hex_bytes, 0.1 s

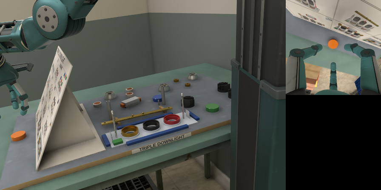R -452 283 722, 0 100 -1, 21 -1 -98, 68, tips 0 -43 152, 37 21 152, -37 21 152. Base. Camera 1219, -4 36 93, 99 11 0

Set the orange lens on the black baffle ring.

8017FD88480080080088B800800800800800800800800800800800800
